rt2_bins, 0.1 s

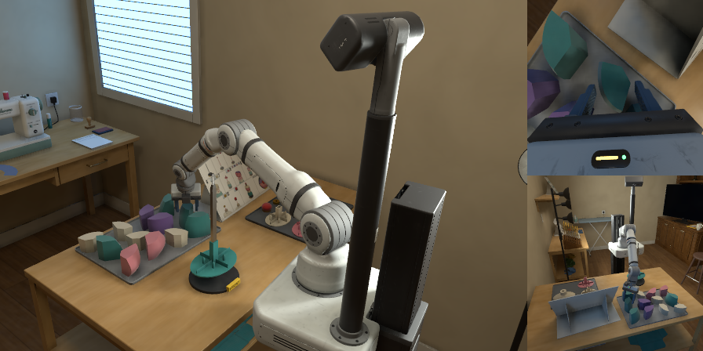R 762 -275 77, 22 -27 -94, -78 -63 0, 63. Base. Camera -305 964 977, 46 -78 -42, -86 -52 4

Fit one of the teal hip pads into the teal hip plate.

0 128 128 128 128 128 128 124 128 128 128
